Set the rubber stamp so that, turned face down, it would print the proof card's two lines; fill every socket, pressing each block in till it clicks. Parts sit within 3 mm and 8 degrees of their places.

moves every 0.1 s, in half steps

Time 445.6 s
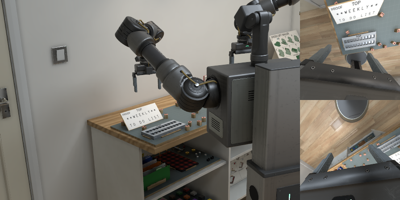C517 R602603692500600500404500470110e664513669 L490626709500600500596500530110e476547649

hold
R500496500 L500496500
R500490500e500490500 L500490500e500490500
R500478500e500478500 L500478500e500478500
R500468500e499466502 L501468498e500466500
R501458498e500458500 L501458498e500458500
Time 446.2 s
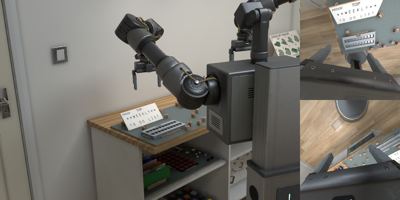C517 R602599693500600500404500470110e664509669 L490623709500600500596500530110e476543648

R501448498e501452498 L500448500e500452500
R500440500e502450494 L500440500e503446499
R500444500e501452496 L500444500e503448499
R500452500e501454498 L501450498e503452499
R501456498e500456500 L500456500e500456500
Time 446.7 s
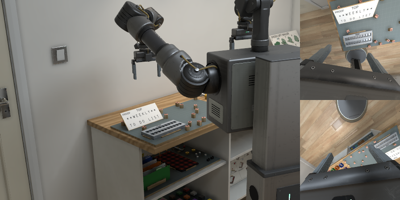C517 R602586692500600500404500471110e664497668 L490610709500600500596500530110e477531648

R500458500e499456502 L500458500e499456502
R500456500e499454502 L500456500e499456502
R500454500e500454500 L500452500e500454500
R500454500e500454500 L500454500e500454500
R500452500e500454500 L500452500e500454500
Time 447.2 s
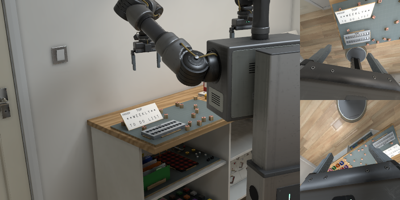C517 R602576693500600500404500470110e664486668 L490600709500600500596500530110e477520648

R500456500e499454502 L503456499e500456500
R500454500e500454500 L500454500e500454500
R500454500e500454500 L500454500e500454500
R501456498e500454500 L500456500e500454500
R501454498e500454500 L501454498e500454500
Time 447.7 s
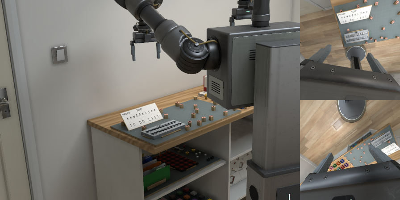C517 R602564693500600500404500470110e664475668 L490588709500600500596500530110e477509648

R500454500e500454500 L500454500e500454500
R500452500e500454500 L500452500e500454500
R500458500e499456502 L500456500e500456500
R500456500e500456500 L500456500e500456500
R500458500e500456500 L500456500e500456500
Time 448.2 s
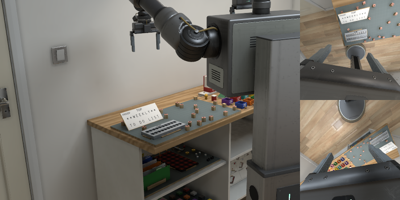C517 R602553693500600500404500470110e664464669 L490576709500600500596500530110e477498648

R500458500e499456502 L500460500e499458502
R501466498e498456506 L500466500e496460502
R501476498e498466506 L501476498e496470502
R500488500e499482504 L500488500
L500496500
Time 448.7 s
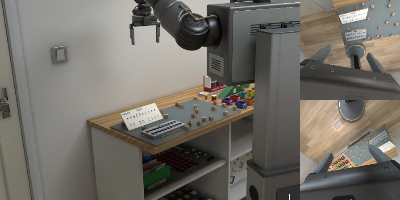C517 R602545692500600500404500470110e664455670 L490569709500600500596500530110e476490649

hold
hold
hold
B502500502
B510500511
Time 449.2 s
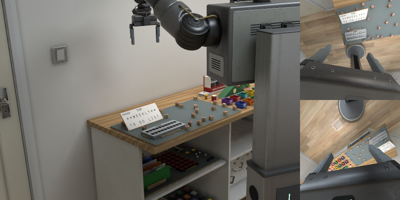C517 R602545693500600500405500470110e664455670 L489569709500600500595500530110e476490649

B524501527
L494504505 B538502544
R488504514 B550502556
L486510510 B558503563
B561504567
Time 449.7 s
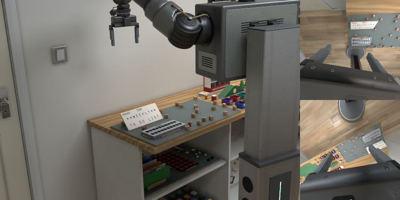C517 R575546714500600500412500453110e644455698 L461569709500600500588500547110e462490647

L497500498 B558503566
B550503555
B539502544
B526501530
L511494495 B512500513
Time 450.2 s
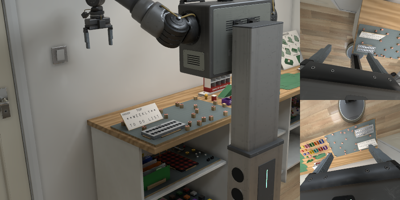C517 R547546728501600500421500439110e614455726 L435570704501600500579500561110e445490642

L512494501 B502500512
L511494498 B499500527
B500500546
R495498494 L494500491 B500500559
B500500562
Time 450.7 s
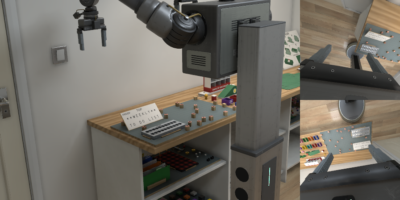C517 R536545722500600500430500429110e603455730 L430569683500600500570500571110e445490627

B500500557
B500500544
B500500525
L510494507
R507500507 L506498509
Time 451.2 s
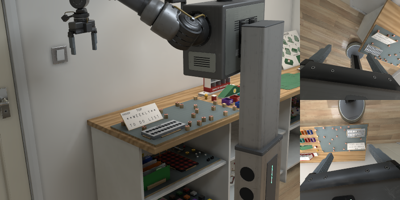C517 R527545716500600500438500422110e590455732 L425569666500600500562500578110e448490609

hold
hold
hold
hold
hold
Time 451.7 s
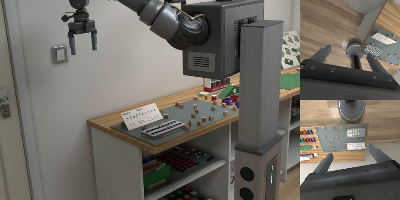C517 R527545716500600500438500422110e591455732 L424569667500600500562500578110e447490610

L503498502
hold
hold
hold
R498516503500508500460e489510519
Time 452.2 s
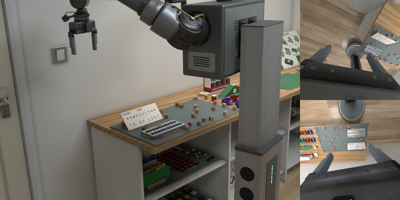C517 R527545717500600500437500422110e591455732 L425569667500600500562500578110e447490610

R496536509500520500460e472524544
R493574524500542500460e447548573
R487604537500560500460
R484626545500570500460
R484630545500574500460
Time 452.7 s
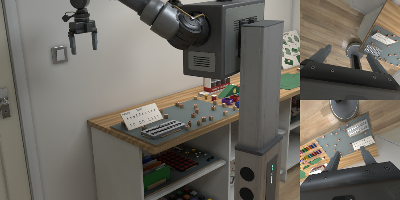C517 R524567724500600500411500455056e578466747 L425569667500600500562500578110e447490610

R484632540500576500463
R484630540502574501500e429596568
R485630543502574501500e436612572
R485634546501576503500e445626574
R484636547499576502500e455630566
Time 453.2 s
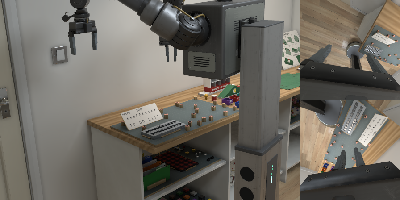C517 R520600734500600500402500517026e562490763 L425569667500600500562500578110e448490610

R484634545500576500500e464636560
R485632543502576501500
R483630542502576501500e478632539
R482632544502576501500e489636536
R482632544502576501500e494630527
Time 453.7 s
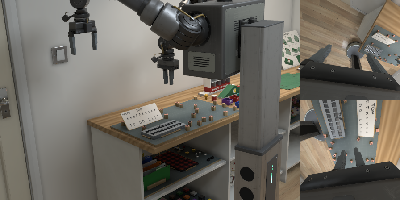C517 R516632745501600500432501573026e555523775 L425569667500600500562500578110e448490610

R484634545501576503500e504630522
R484632545501574503500e505628511
R485630543502572501500e506622502
R484620540502568501500e503608492
R486592531501554503500e498576489
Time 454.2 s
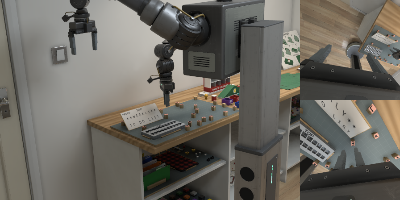C517 R513664755501600500485500599026e555553776 L425569667500600500562500578110e447490610

R490560522501536503500e503550492
R494528513e501524496
hold
R497500501
R498500499500500500500
hold
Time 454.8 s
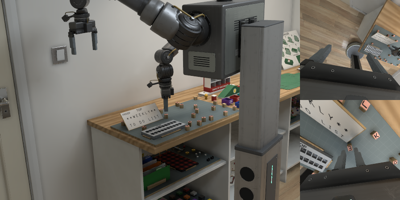C517 R512669757500600500496500600026e555560775 L425569667500600500562500578110e447490610

hold
R501520498
R499538497
R501544498
R497530501
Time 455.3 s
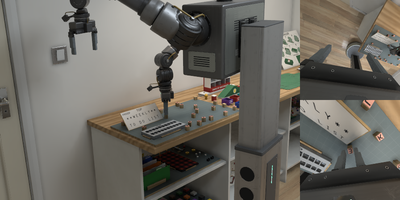C517 R512675757500600500496500600026e554564774 L425569667500600500562500578110e447490610

R500518500
R501510498500500500482
hold
hold
hold
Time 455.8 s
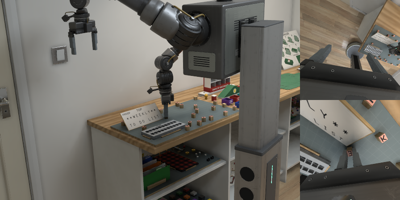C517 R512678757500600500496500600015e554566773 L425569667500600500562500578110e447490610

hold
hold
R500494500
R500472500
R499448497500502500500
R498440482500512500500
